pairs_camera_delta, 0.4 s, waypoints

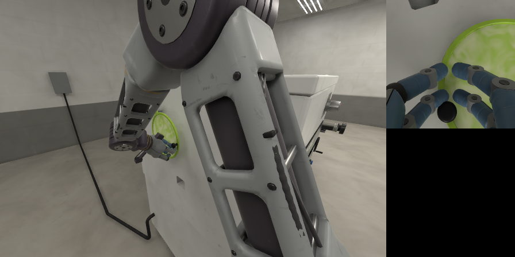R -108 100 632, 39 31 86, -65 -57 50, 4, tips 18 -10 146, 18 10 146, -18 10 146, -18 -10 147. Base. Head -27 21. Camera 1522, 0 -94 -35

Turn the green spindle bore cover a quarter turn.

position x=+28 y=-56 z=-53 rotation rx=-8.1 ry=+3.3 rz=-6.9 grip=+1 thumb thumb_x=+0 thumb_y=+0 thumb_z=+0 index index_x=+0 index_y=+0 index_z=+0 middle middle_x=+0 middle_y=+0 middle_z=+0 ring ring_x=+0 ring_y=-1 ring_z=+0 | base forward=+0 left=+0 turn_left=+0.0 | head pan=+0.2 tilt=+0.0
